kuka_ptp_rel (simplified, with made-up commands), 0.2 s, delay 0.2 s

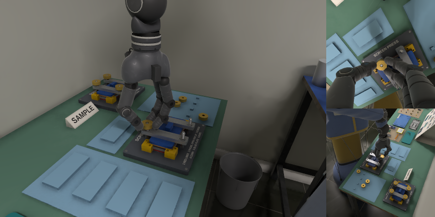R joints 123 1 -115 121 -52 17 -64, 508 155 871, -1 0 -100, 6 -100 0, 17, tips 0 -21 176, 15 19 177, -15 19 178. Torso joints 563. Camera 114 341 1157, 75 -44 -50, -49 -87 4

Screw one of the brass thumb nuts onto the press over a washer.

PTP_REL {A1 -1.56, A2 0.75, A3 1.46, A4 -0.01, A5 -2.09, A6 -0.64, A7 20.32}
GRIP(2.2)
